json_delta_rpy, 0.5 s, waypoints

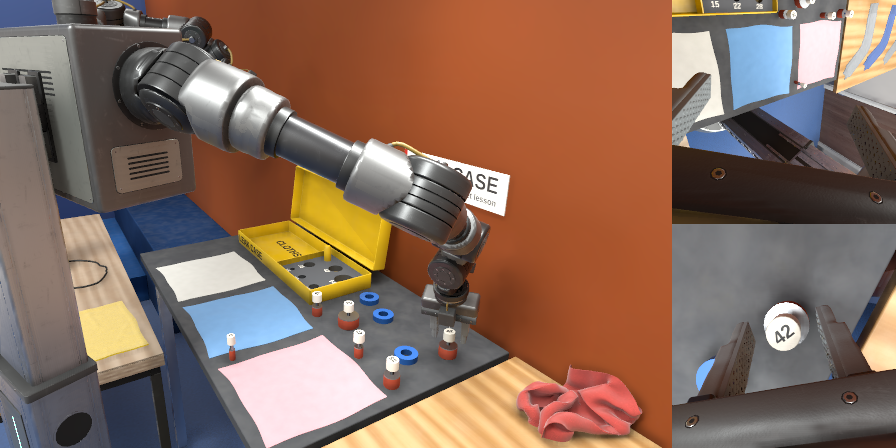R 499 -520 856, 33 9 -94, 27 -96 0, 50. L 536 177 1256, -16 -63 -76, -47 -63 62, 110. Base. Camera -350 -877 1427, 74 59 -34, 63 -78 1

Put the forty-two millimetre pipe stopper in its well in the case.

{"right": {"position": {"x": 1.8, "y": 0.4, "z": -3.0}, "rotation": {"roll": -0.1, "pitch": -0.1, "yaw": -0.3}}, "left": {"position": {"x": -0.4, "y": 0.1, "z": 0.1}}}
